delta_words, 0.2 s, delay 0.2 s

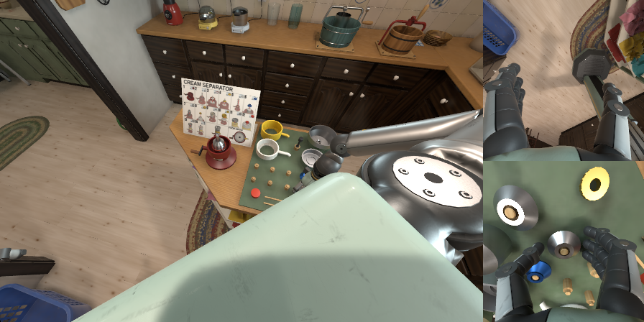R 298 709 289, -1 100 -1, -85 -2 -53, 63, tips 0 -41 145, 23 39 147, 0 40 147, -23 39 147. L -526 375 -20, 0 100 0, 88 0 48, 126, tips 0 76 145, 23 -74 147, 0 -74 147, -23 -74 147. Base. Head -29 57. Camera 740, 0 84 54, 100 0 0

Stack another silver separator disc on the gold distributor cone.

R left 1 close 12t500506500i500493500m500493500r500493500 L right 0 tipaway 0 B500500500
